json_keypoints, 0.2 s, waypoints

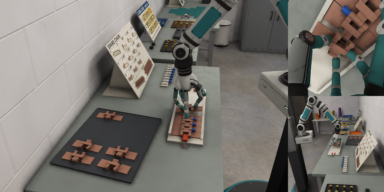R 458 -114 49, -16 11 -98, 79 -59 -19, 41, tips 0 -28 147, 102 -33 138, 17 24 147, -16 23 146, -101 -33 138. Base. Camera 764 912 703, -9 -86 -50, -99 11 -2
{"arm": {"points": [477.1, -126.2, 167.0, 434.4, -95.8, 54.8, 482.3, -131.4, 43.4], "thumb": [0.0, -27.6, 146.8], "index": [101.6, -33.2, 138.0], "middle": [16.9, 24.2, 146.8], "ring": [-16.4, 22.8, 145.8], "little": [-101.5, -33.2, 137.8]}, "base": [0.0, 0.0, 0.000]}

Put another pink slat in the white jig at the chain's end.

{"arm": {"points": [478.1, -126.3, 165.7, 441.3, -100.2, 52.2, 477.4, -127.2, 43.5], "thumb": [0.0, -24.7, 145.2], "index": [101.9, -33.3, 137.8], "middle": [15.1, 19.9, 145.3], "ring": [-16.1, 22.4, 145.8], "little": [-101.1, -33.2, 138.0]}}
